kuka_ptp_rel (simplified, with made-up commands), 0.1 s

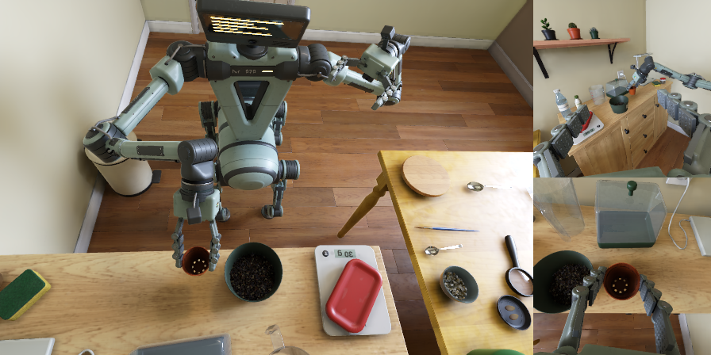R joints 82 35 -57 99 -131 99 62, 692 -172 130, 65 -9 -76, -21 -98 -6, 60. L joints -2 66 62 144 -68 59 17, 372 213 315, 72 -69 -7, -68 -73 9, 116. Torso joints 224. Camera 875 -93 762, -52 13 -85, 11 99 9

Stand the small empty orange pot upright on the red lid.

R: PTP_REL {A1 1.30, A2 -2.62, A3 -0.06, A4 -3.29, A5 0.99, A6 -1.01, A7 -2.50}
R: GRIP(58.3)
L: PTP_REL {A1 -0.02, A2 -0.05, A3 -0.01, A4 -0.03, A5 0.01, A6 0.03, A7 -0.06}
